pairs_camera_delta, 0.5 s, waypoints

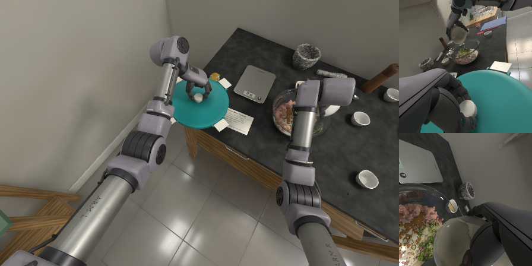R 472 -117 666, 46 45 77, 22 -89 39, 96, tips 15 -12 122, 27 117 119, 5 113 124, -16 105 122, -39 98 105. L -4 -148 709, 2 56 83, -99 13 -6, 29, tips 15 -24 124, 22 -67 125, 5 -69 125, -12 -43 56, -28 -40 50. Base. Head 7 66. Camera 758, 0 -41 -91

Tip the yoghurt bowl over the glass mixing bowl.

R: position x=+20 y=+2 z=-4 rotation rx=+6.8 ry=-27.2 rz=+12.1 thumb thumb_x=-1 thumb_y=+32 thumb_z=+3 index index_x=-2 index_y=-25 index_z=+8 middle middle_x=+0 middle_y=-20 middle_z=+3 ring ring_x=+0 ring_y=-5 ring_z=+1 little little_x=+0 little_y=+0 little_z=+0 | L: position x=+0 y=-1 z=-1 grip=-15 thumb thumb_x=+3 thumb_y=-28 thumb_z=-9 index index_x=-1 index_y=+14 index_z=-4 middle middle_x=+0 middle_y=+13 middle_z=-5 ring ring_x=+0 ring_y=+0 ring_z=+0 little little_x=+0 little_y=+1 little_z=+1 | base forward=+0 left=+0 turn_left=+0.0
